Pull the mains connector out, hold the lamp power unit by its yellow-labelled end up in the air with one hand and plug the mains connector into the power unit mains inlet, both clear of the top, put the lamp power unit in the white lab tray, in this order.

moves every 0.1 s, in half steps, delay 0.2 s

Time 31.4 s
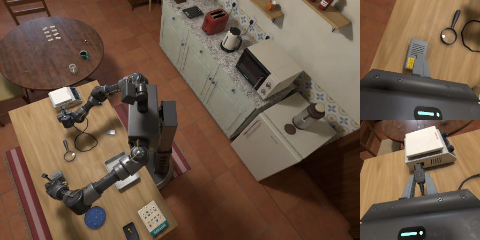C562 R325910468457557570585500553025e400863484 L341909336465582544578500563000e412816285

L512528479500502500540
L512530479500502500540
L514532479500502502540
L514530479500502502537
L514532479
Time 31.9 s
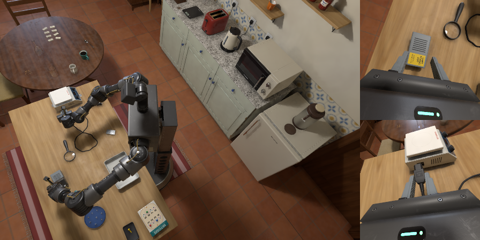C562 R325910468457557570585500553025e400863484 L343915331465582545579500561073e414820283

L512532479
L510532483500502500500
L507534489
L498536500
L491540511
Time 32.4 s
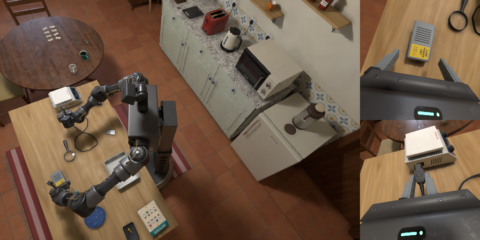C562 R325910468457557570585500553025e400863484 L346923327466582545580500560102e416825283

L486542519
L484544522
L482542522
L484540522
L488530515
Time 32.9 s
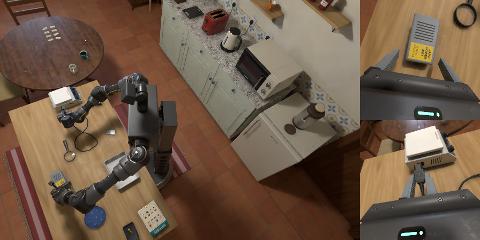C562 R325910468457557570585500553025e400863484 L344933330466582546580500560102e413833291

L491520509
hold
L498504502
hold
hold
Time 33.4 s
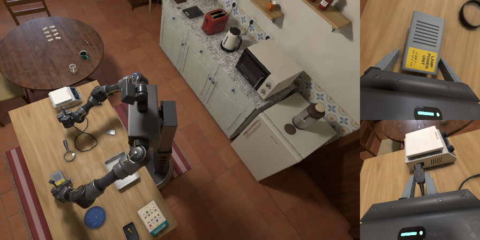C562 R325910468457557570585500553025e400863484 L341938333466582546580500560102e411837295

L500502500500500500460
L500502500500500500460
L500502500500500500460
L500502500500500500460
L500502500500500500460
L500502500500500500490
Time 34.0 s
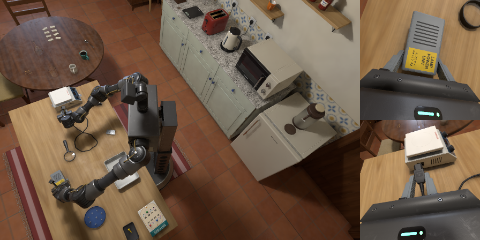C562 R325910468457557570585500553025e400863484 L342938333466582546580500560072e411837295

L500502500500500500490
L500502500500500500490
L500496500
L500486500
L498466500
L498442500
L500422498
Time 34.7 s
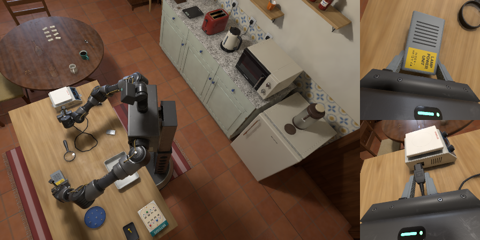C562 R325910468457557570585500553025e400863484 L341935333466582545580500560072e411835294

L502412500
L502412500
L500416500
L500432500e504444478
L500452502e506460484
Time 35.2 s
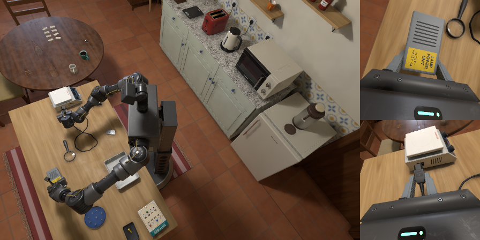C562 R325910468457557570585500553025e400863484 L342915333466582545580500560072e413819285

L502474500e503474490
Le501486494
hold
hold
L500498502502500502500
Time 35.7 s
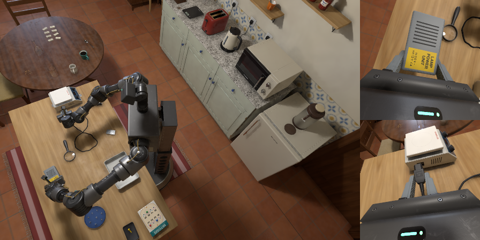C562 R325910468457557570585500553025e400863484 L342908333466582545580500560072e413814283

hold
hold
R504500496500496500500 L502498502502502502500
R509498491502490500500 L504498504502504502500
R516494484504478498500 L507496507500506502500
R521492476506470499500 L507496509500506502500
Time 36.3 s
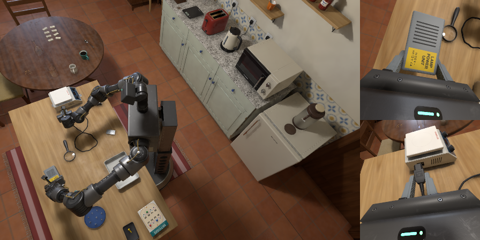C562 R325910468456557569584500554025e400863485 L342908333466582546580500559072e414815283

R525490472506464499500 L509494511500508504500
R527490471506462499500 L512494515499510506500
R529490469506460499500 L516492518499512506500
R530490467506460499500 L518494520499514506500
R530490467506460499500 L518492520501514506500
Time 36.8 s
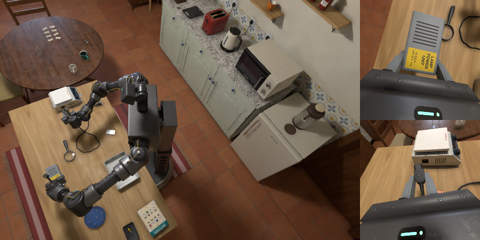C562 R331907461438554557566496575025e400859496 L344907336467581548584503554072e414813283

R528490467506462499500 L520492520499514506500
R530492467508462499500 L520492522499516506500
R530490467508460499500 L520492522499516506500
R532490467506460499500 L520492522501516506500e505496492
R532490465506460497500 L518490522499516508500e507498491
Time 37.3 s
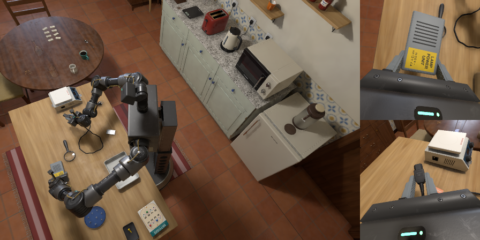C562 R338904453423552536536490593025e397852504 L349905341469580551590508542072e415812282

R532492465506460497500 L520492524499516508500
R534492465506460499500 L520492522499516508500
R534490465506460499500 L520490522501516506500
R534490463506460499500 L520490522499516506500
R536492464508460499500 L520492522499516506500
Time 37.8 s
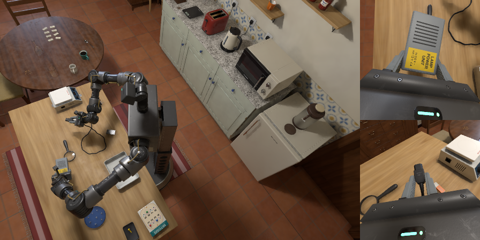C562 R346902444415551510502484599025e392839508 L353903347472579554595514529072e415812281

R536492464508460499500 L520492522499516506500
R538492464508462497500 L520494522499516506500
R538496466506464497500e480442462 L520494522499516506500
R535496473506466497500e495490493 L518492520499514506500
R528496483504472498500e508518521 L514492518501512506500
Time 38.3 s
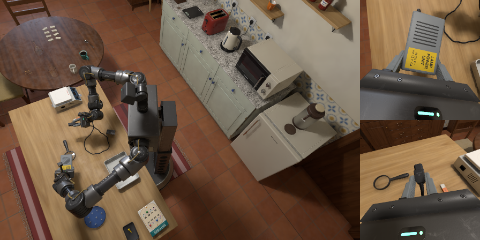C562 R354899435416553485469478592025e383820498 L358901352476579557597519515072e415810281

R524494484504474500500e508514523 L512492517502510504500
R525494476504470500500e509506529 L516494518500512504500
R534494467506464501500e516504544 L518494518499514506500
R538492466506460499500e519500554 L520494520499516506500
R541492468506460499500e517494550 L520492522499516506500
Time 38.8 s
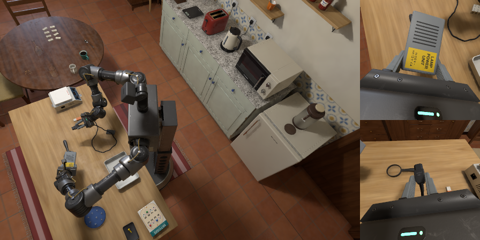C562 R361897428424555466446474580025e386824504 L362900357479578559597523504072e414808282

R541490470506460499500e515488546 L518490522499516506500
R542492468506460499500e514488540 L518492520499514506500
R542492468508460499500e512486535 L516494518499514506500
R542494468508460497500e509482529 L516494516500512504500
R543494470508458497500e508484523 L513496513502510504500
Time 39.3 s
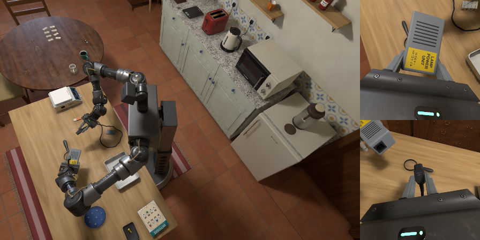C562 R371894420439558446422470556025e390824514 L366898362482578560596528491072e413807283

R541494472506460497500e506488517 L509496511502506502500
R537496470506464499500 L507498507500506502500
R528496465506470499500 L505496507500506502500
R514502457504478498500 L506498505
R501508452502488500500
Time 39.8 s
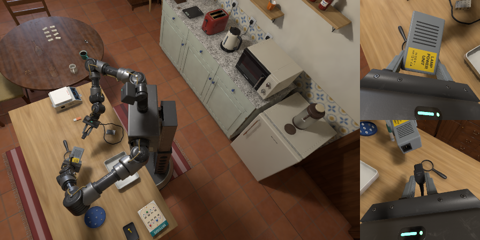C562 R381892412460562432408469525025e390822516 L369897365485578561594531484072e412806284

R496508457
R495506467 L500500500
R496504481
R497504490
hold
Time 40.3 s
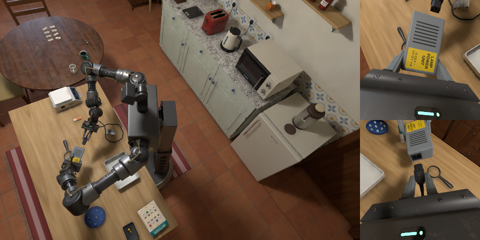C562 R381893402466563431407469518025e387822507 L369897365485578561594531483072e412806284

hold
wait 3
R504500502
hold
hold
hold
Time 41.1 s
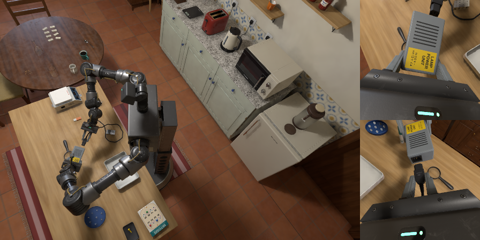C562 R381893401466563431407469518025e387823506 L369897365485578561594531483072e412806284

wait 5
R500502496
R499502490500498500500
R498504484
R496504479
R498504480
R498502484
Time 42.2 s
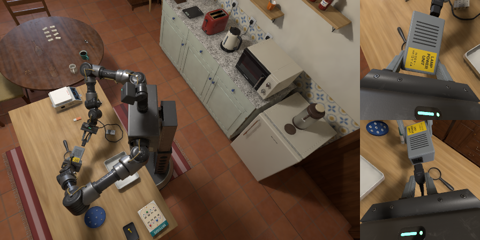C562 R380894399466563430407469517025e386823503 L369897365485578561594531483072e412806284

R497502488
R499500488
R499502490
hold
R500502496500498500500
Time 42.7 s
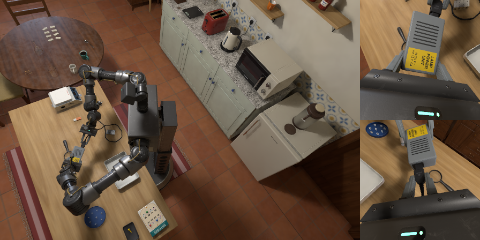C562 R380894395466563430407469517025e385823500 L369897365485578561594531483072e412806284

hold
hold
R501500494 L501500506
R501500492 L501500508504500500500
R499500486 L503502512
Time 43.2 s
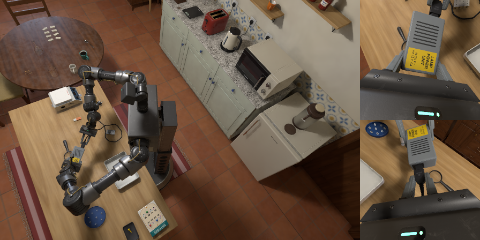C562 R379894395466564431406469517025e384823499 L369897365485578561594531483072e412806284

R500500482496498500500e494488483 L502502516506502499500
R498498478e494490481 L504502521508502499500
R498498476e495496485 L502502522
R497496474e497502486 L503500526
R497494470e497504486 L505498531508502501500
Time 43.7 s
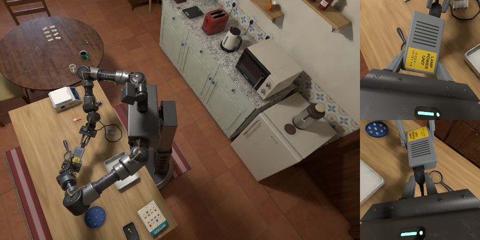C562 R379894393467565431406469517025e383821497 L369898365486577562594531483072e412807284

R497494470492496501500e497502486
R497494470e497502486 L507498533
R499496472e497500490
hold
L507498531
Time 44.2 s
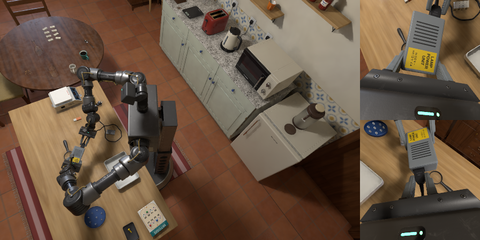C562 R379895392466565432406469517025e383821496 L369898366486577563593531483072e412808284

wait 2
R500494480 L506496519504500500500
R501496488494498499500 L505492509500500500500
R502498496 L502492500498498500500
R503500506498500500500 L500496496498498502500
R503502508 L501498494498498502500
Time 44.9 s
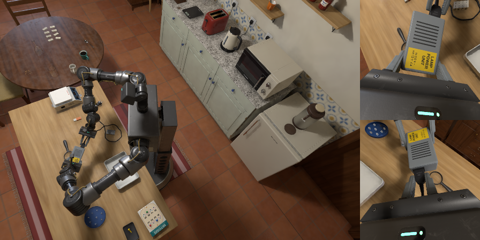C562 R379894392467564431406469517025e383822496 L369897365486577562594531483072e412806284

R501504508 L499500492
R502504504 L499502494
R502504502 L500502498502500500500
R502502502
hold
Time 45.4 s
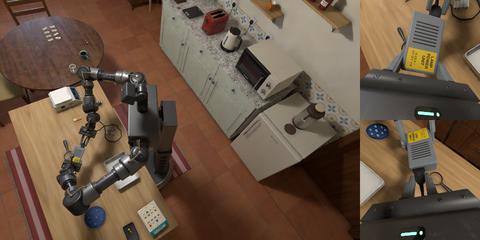C562 R379894392467563430406469517025e384822497 L369897365485578561594531483072e413806284

hold
hold
R500504502500500500529
hold
R502502502
hold
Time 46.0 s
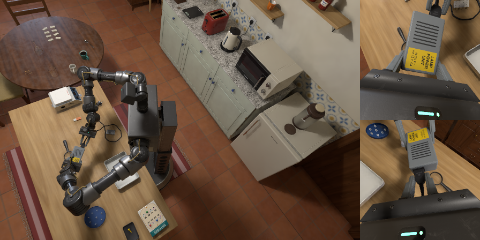C562 R379894392467564430406469517041e384822497 L369897365485578561593531483072e413806284

hold
hold
R502500502
R505494509
R510484519
R517472534
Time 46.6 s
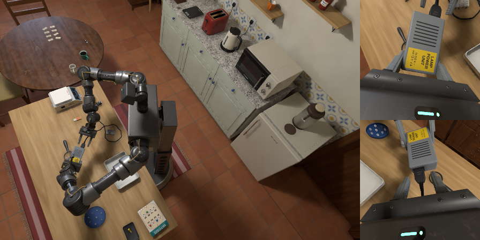C562 R379893393467564430406469517054e384822497 L369897365485578561593531483072e413806284

R520464544 L508500501502498498500
R523458553 L520504498502494498500
R520458560e516448560 L547508491504488496500e532516463
R517458570e523446569 L576514484505482492500e554526449
R512458580 L601518478507476491500
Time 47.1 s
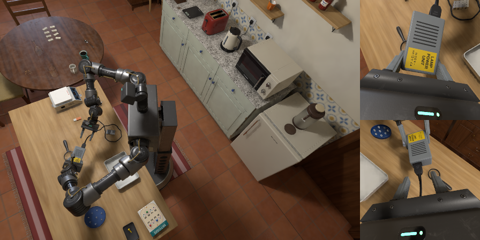C562 R384884404467564430406469517054e386814509 L373898365484578561594530487072e415808281

R507460591 L613520477507474489500
R502462599 L615522478507474489500
R501462603 L613522480505474488500e584536446
R500462599e589468608 L615524478505474488500e590538451
R500466593 L615522478507474489500
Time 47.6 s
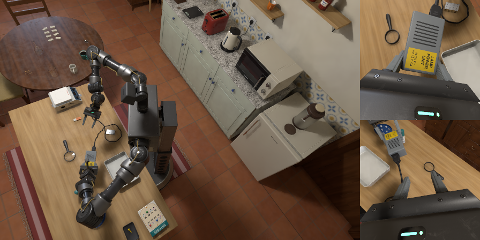C562 R385873427466563430406469517054e400804534 L400903359477577559597521509072e433817267

R500472576 L617524476507474489500
R501480550 L615524478507474489500e606534465
R499492526 L613524476507474489500e608528469
R499500510 L613524476507474489500e609520475
R498502504 L613524478507474489500e611516481
